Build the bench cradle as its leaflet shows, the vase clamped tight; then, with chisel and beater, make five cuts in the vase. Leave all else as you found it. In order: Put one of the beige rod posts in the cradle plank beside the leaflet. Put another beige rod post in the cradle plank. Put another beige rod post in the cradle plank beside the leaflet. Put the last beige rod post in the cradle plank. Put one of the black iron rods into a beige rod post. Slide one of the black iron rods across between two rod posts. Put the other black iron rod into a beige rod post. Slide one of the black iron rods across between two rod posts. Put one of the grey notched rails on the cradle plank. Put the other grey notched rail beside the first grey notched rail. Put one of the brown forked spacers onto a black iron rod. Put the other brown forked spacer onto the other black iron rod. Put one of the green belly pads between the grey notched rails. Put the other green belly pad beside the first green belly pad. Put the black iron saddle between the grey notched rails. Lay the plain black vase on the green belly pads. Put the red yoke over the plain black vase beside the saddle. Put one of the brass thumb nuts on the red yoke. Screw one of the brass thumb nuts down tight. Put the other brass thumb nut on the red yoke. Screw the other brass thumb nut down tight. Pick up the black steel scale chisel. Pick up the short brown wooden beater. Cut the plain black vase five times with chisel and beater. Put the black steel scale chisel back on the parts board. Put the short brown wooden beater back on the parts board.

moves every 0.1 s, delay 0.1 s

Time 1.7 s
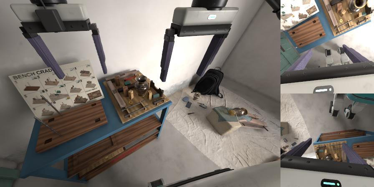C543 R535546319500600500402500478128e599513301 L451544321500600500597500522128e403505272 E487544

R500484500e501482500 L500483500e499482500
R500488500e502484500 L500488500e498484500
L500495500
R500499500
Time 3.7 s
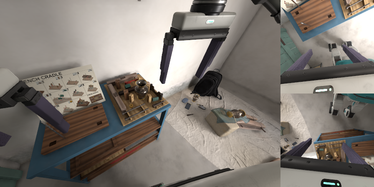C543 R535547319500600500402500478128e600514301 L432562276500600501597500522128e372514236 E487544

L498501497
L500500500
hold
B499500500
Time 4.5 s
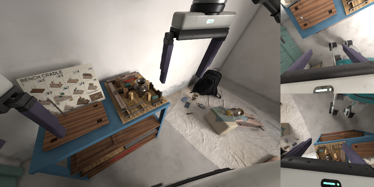C544 R535548319500600499402500478128e600513300 L431563274500600499597500522128e371515233 E487544

B484500500
B497500503
B502500511
B502500522
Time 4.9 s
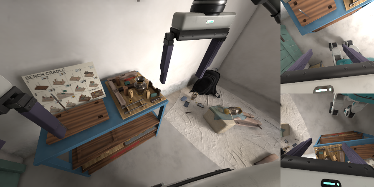C543 R535548319500600500402500478128e600514300 L431563274500600500597500522128e370515234 E487544

L499500498 B501500532
R499500499 B500500540
B499500548
R499500500 B500500555
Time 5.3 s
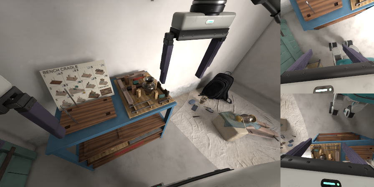C543 R535548319500600500402500478128e601514299 L431563274500600500597500522128e371515236 E487544

L500499499 B500500562
B500500567
B500500572
L500500499 B500500575
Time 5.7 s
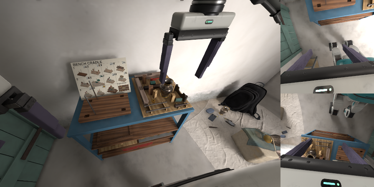C543 R535548319500600500402500478128e602514298 L431563274500600500597500522128e371515238 E487544

B500500577
B500500579
B500500579
B500500577
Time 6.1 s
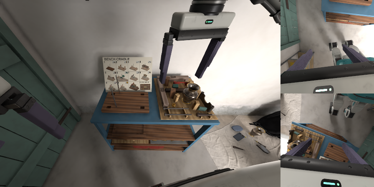C543 R535548319500600499402500478128e602514298 L431563274500600500597500522128e371515238 E487544

B500500574
L500500500 B500500570
B500500565
B500500559
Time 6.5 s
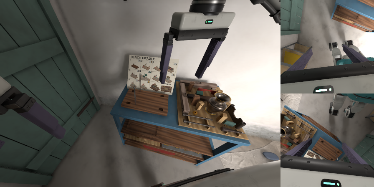C543 R535547319500600499402500478128e602514299 L431563274500600500597500522128e371515237 E487544

B500500553
B500500545
B500500537
B500500528
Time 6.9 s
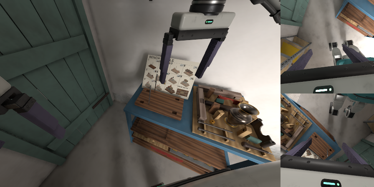C543 R535547319500600500402500478128e600514301 L431563274500600500597500522128e370515234 E487544

R501500500 L501500501 B500500518
B500500508
hold
R501500500
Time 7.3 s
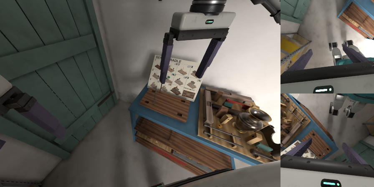C543 R535547319500600500402500478128e600514301 L431563274500600500597500522128e370515234 E487544

hold
hold
hold
E488495
E463484
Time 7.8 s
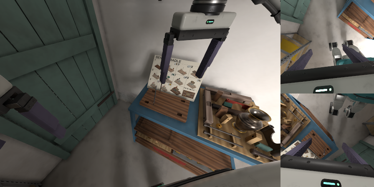C543 R535547319500600500402500478128e600514301 L431563274500600500597500523128e370515234 E487544

E437473
E425468
E436473
hold
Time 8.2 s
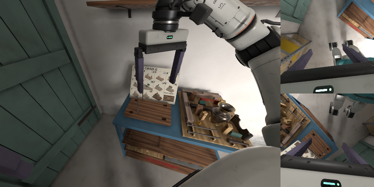C537 R512550324500600500411500454128e579516323 L422565254500600500589500546128e374517200 E472537

hold
hold
hold
hold
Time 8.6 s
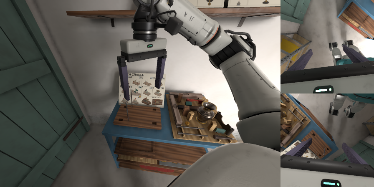C535 R503550325500600500416500446128e570517330 L420566247500600500584500554128e377518188 E467535

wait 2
R507505503500507500484e510499497
R514511508500515500460e521497493
R522516512500522500460e531496489
R527519514500528500460e536497486
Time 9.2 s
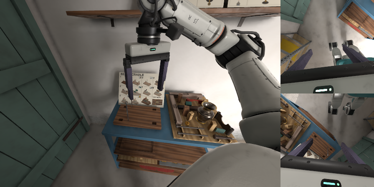C535 R506553326500600500410500456118e574516328 L420566246500600500584500554128e377518188 E467535

R529521514500530500473e535505487
R529521515500531500486
R529521516500531500500
R529522516500531500493
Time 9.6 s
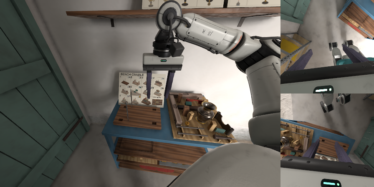C535 R520563333500600500400500506064e589518323 L420566246500600500584500554128e377518188 E467535

R530522515500531500500
R530521515500531500495
R529522515500530499500
R529522515501530499500
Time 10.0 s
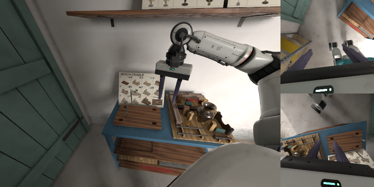C535 R532572339499600499412500547052e600527318 L420566246500600500584500554128e377518188 E467535

R529521515501531500500
R529521515500531500500
R529522515500531500500
R529522515500531500500
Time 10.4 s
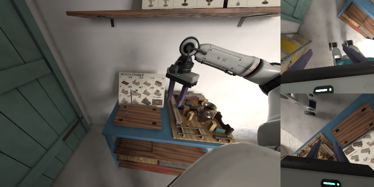C535 R546583347499600499448500585052e608534312 L420566246500600500584500554128e377518188 E467535

R530521515500530500500
R530521515501530499500
R529522515501531499500
R529522516500531500500
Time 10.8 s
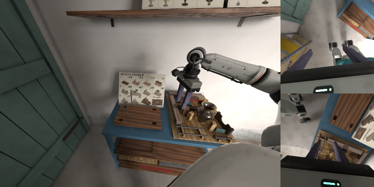C535 R560593353500600500493500600052e614538305 L420566246500600500584500554128e377518188 E467535

R529522516500531500500
R529521515501531500500
R529521515501530500500
R530522515500530500500
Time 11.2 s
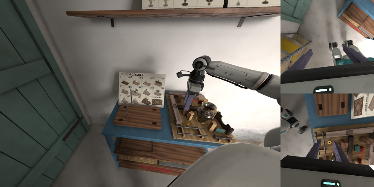C535 R571601359500600500536501593052e617541301 L420566246500600500584500554128e377518188 E467535

R529522515500531500500
R528521515501531499500
R528521515501530499500
R527520514501528500500
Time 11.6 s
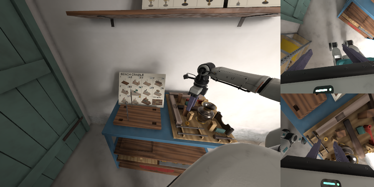C535 R584611366500600499575501566052e618541299 L420566246500600500584500554128e377518188 E467535

R521515511501522500500
R514510508500515500500
R507505505500507500500
R502502502501502499500
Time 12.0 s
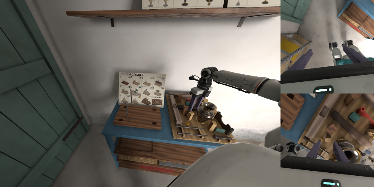C535 R594618371499600499593501536052e618541301 L420566246500600500584500554128e377518188 E467535

hold
hold
R502509499500497500500
R503519499499495500500
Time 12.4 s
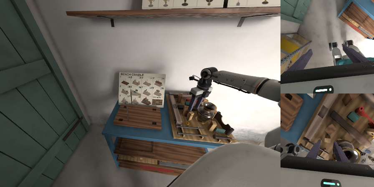C535 R594619371500600500593500536052e618541301 L420566246500600500584500554128e377518188 E467535

R502526500
R500527500500498500500
R499524500
R500518500
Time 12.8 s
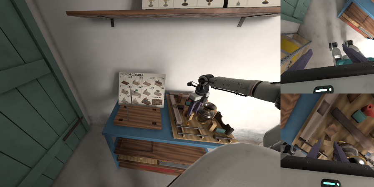C535 R595629371500600499592500540052e616541302 L420566246500600500584500554128e377518188 E467535

R500510500
R500503500
hold
R500500500500500501460
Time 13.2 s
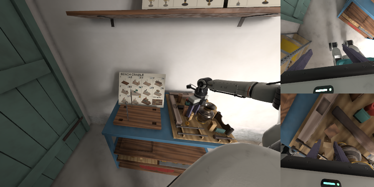C535 R595634371500600499592500540052e615542304 L420566246500600500584500554128e377518188 E467535

R500500500500500501460
R500500500500500500460
hold
hold
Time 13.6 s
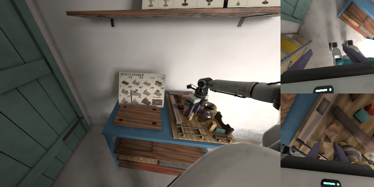C535 R595634371500600499592501540052e616542303 L420566246500600500584500554128e377518188 E467535

R500500500500500500465
hold
hold
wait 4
R500487500
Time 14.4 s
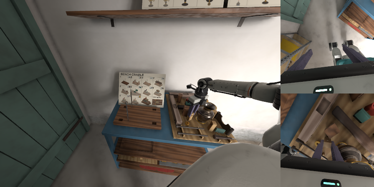C535 R595634371500600499592501540029e616542303 L420566246500600500584500554128e377518188 E467535

R500473500
R500461500
R500452500
R500448500
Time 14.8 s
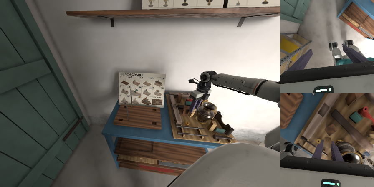C535 R595620371500600500592500540029e617541301 L420566246500600500584500554128e377518188 E467535

R498450501500501499500
R484462505500504499500
R468478510499507500500
R458499514499510500500
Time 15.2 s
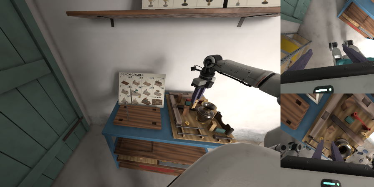C535 R590601373500600500593500536029e617540301 L420566247500600500584500554128e377518188 E467535

R454515516500511500500
R452521516500511500500e476496526 Le500500500
R452520515501511500500e474495525
R453519516501511500500
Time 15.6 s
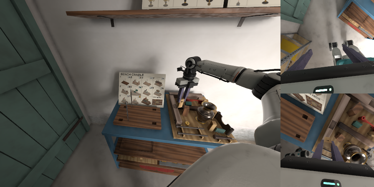C535 R570607380500600499598500520029e607539313 L420566246500600500584500554128e377518188 E467535

R453521515501511501500
R453521516501511501500
R453520516501511500500
R454519515501511500500
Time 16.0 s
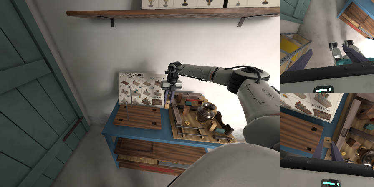C535 R552616386500600500600500505029e593539324 L420566246500600500584500554128e377518188 E467535

R457518514501510500500
R466514511501508501500
R476510508501505501500
R488505504500503500500
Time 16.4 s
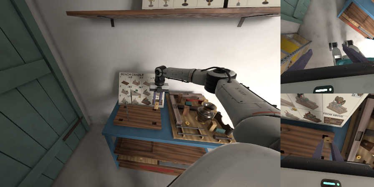C535 R532624392500600500599500489029e576542332 L420566246500600500584500554128e377518188 E467535

R497501501500501500500
hold
hold
hold
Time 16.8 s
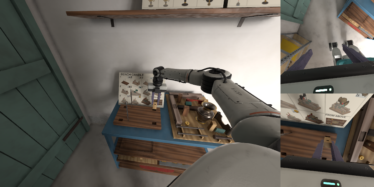C535 R530625393500600500599500487029e573543333 L420566246500600500584500554128e377518188 E467535

hold
R500505501
R500510501499500500500
R500511500
R500510500
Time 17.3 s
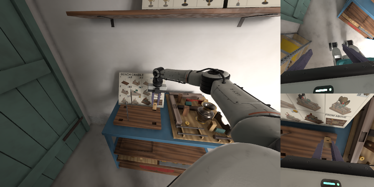C535 R530627393500600499599500487029e572544333 L420566246500600500584500554128e377518188 E467535

R500509500
R500510500
R500510500
R500509500
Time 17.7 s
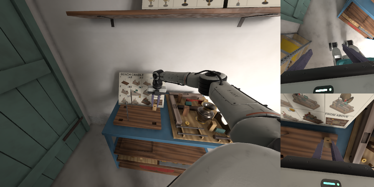C535 R530631393500600499599500487029e571546333 L420566246500600500584500554128e377518188 E467535

R500505500
R500503500
hold
hold
R500502500500500500515
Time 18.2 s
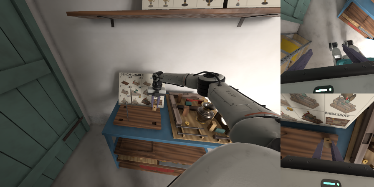C535 R530633393500600499599500487029e570547333 L420566247500600500584500554128e377518188 E467535

R500500500500500500512
hold
hold
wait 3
R500488500
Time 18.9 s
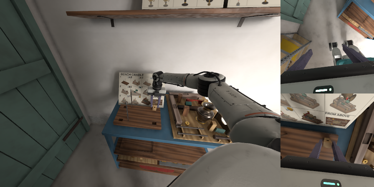C535 R530633393500600499599500487041e570547333 L420566246500600500584500554128e377518188 E467535

R501475500
R504463498
R510460494500500500503e517480496 Le500500499
R525470488500502500500
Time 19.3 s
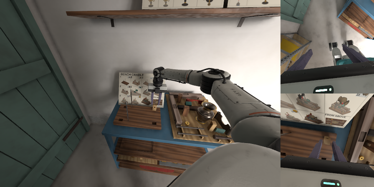C535 R531623393500600499599500487041e573543333 L420566246500600500584500554128e377518188 E467535

R540484482499503500500
R547492479499503500500
R547495478499502500500
R546495478500502500500
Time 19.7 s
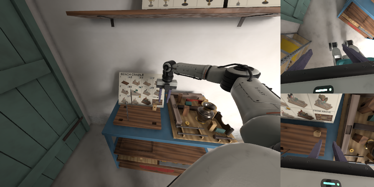C535 R546614386500600500599500484044e590538326 L420566246500600500584500554128e377518188 E467535

R546495478500503500500
R547496478499503500500
R547496478499502500500
R547495478499502499500
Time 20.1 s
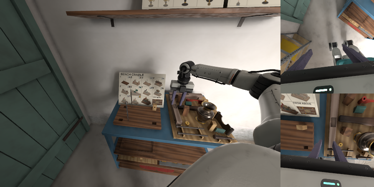C535 R567612376499600500598501480044e608539313 L420566246500600500584500554128e377518188 E467535

R547495478499503499500
R546496478500503500500
R546496478500503500500
R547495478e516508467
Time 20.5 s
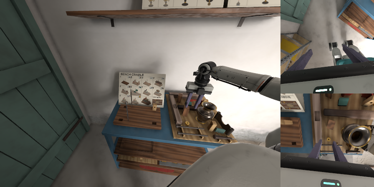C535 R588610366500600500597500476044e620541297 L420566246500600500584500554128e377518188 E467535

R547495478499502500500e514510468
R547497478499503500500
R546499479500503499500
R540511481500503499500
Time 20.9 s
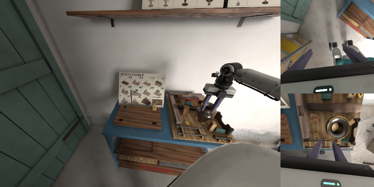C535 R606608357499600500596501473044e626544283 L420566246500600500584500554128e377518188 E467535

R531523485e504506483
R518526492
R506522498
R501513499
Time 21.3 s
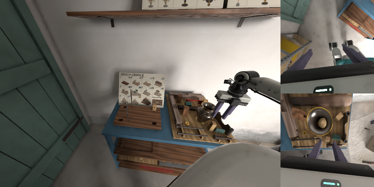C535 R622615349500600500595500470044e628547274 L420566247500600500584500554128e377518188 E467535

hold
hold
hold
R500510500500497500500
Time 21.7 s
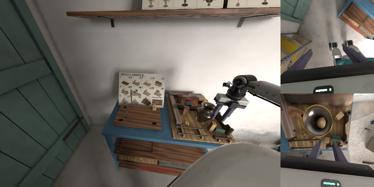C535 R623619349500600500595500470044e628547274 L420566246500600500584500554128e377518188 E467535

R500521499500493500500
R500527499500494500500
R500528500500497500500
R500525500e499503503
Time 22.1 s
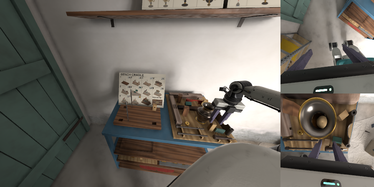C535 R623629349500600500597500477044e628546275 L420566246500600500584500554128e377518188 E467535

R500520500e499505503
R500510500
R500503500
hold
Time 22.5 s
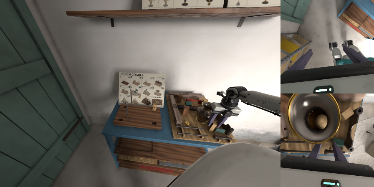C535 R623635349500600500597500478044e628547277 L420566246500600500584500554128e377518188 E467535

R500500500500500500460
R500500500500500500460
R500500500500500500460
hold
R500500500500500500477
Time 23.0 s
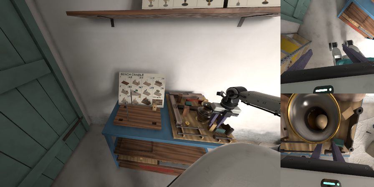C535 R623635349500600500597500477024e628547277 L420566246500600500584500554128e377518188 E467535

hold
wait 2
R500487500
R498474500
R486466501500496500500
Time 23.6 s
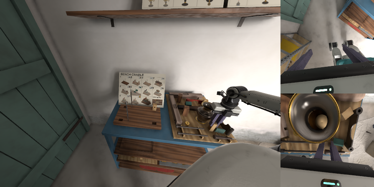C535 R623635349500600500597500477022e628547276 L420566246500600500584500554128e377518188 E467535

R472465503500491500500
R461471504499488500500e498500508
R453478505499486500500
R449481506500485500500
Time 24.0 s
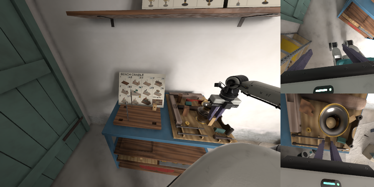C535 R612619350500600500599500489022e628546277 L420566246500600500584500554128e377518188 E467535

R448482505499484500500
R448482506499484501500
R448482506500485501500
R449482505500485501500
